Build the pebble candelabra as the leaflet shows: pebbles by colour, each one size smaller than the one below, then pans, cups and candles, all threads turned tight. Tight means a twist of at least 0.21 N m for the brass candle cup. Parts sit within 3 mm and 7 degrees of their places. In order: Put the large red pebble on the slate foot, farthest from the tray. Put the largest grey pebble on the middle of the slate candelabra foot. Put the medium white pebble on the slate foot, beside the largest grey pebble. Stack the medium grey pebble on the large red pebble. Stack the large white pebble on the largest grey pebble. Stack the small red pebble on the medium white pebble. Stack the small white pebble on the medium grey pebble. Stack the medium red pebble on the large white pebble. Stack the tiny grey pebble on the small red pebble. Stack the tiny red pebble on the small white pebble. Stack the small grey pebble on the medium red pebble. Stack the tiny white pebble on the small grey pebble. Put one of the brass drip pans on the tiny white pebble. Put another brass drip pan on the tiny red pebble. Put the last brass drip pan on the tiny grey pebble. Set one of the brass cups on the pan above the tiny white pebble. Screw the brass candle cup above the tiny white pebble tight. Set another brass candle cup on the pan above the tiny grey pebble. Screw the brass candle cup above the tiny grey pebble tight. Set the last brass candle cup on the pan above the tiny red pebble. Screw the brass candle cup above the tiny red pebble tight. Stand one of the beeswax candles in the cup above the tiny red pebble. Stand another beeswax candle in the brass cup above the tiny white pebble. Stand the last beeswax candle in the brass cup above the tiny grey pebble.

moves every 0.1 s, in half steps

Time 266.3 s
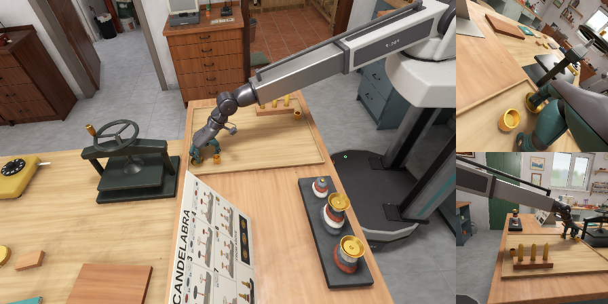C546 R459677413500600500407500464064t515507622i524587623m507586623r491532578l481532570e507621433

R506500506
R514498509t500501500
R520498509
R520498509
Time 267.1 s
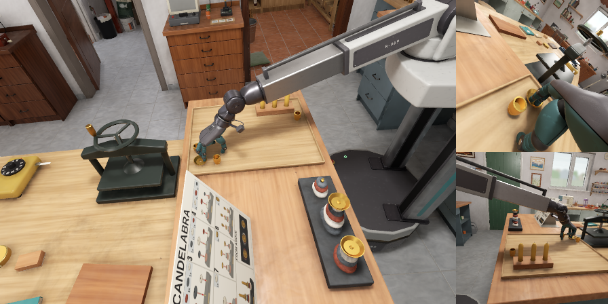C546 R465677416500600500407500464064t515508622i524587623m507587623r491532578l481532571e514621435

hold
R502498502
R494486500
R486476497
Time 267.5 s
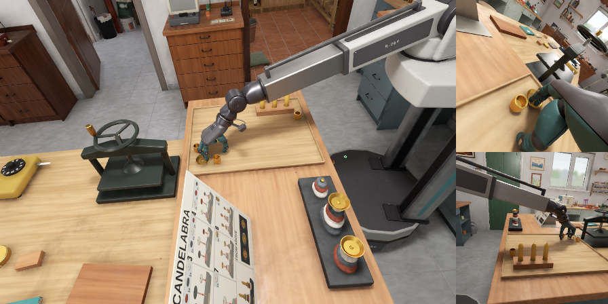C546 R466676416500600500407500464063t515508622i523586623m507587623r491532578l481532571e514620436

R476482493
R469494488
R465500488
R464500490
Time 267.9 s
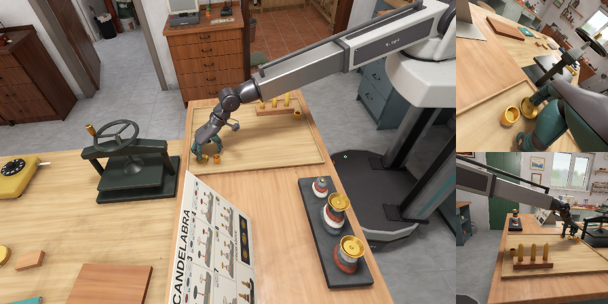C546 R461674414500600500407500464063t515508622i523586623m507587623r491532578l481532571e508618433

R468498490
R474498491
R486498495
hold
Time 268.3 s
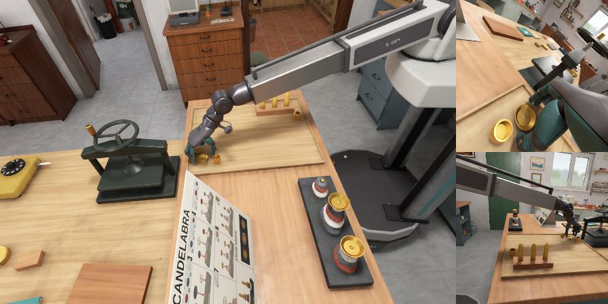C546 R455674412500600500407500464063t515508622i523586623m507587623r491532578l481532571e503618432

hold
hold
R498500502
hold
hold
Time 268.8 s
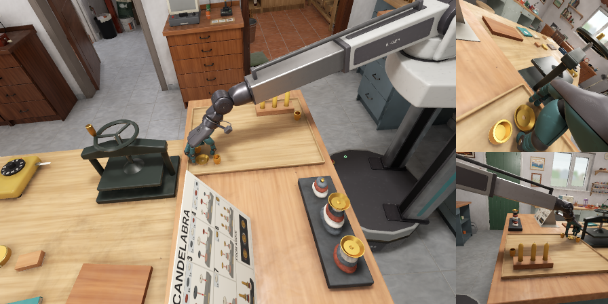C546 R455674412500600500407500464063t515508622i523586623m507587623r491532578l481532571e503618432

hold
R500510502t500499500i500501500m500501500
R500522502
R500524500
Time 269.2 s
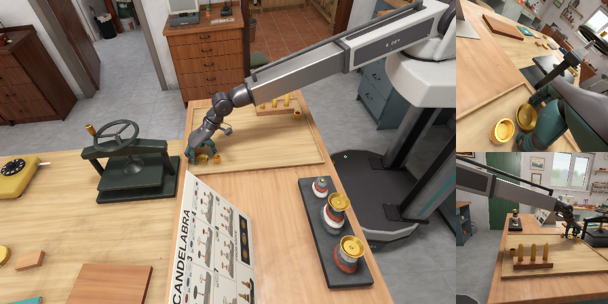C546 R455676412500600500407500464065t515508622i524587623m507588623r491532578l481532571e503620432

R500520500
hold
R500504502
hold
hold
